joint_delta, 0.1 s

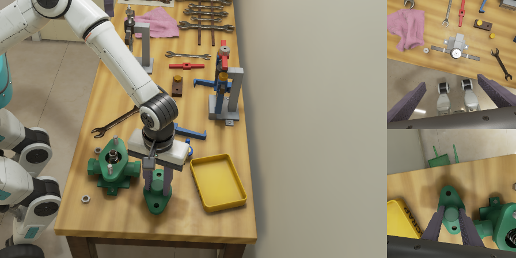R joints 127 10 133 83 38 57 -112, 434 -533 26, 0 0 -100, -77 64 0, 35. L joints 126 7 -97 72 125 -98 66, 441 -4 237, 0 0 -100, 0 -100 0, 128. Torso joints 287. Base. Camera 249 -1085 863, 30 62 -73, 93 -36 7

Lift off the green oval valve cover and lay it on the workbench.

R500501500499500501500514
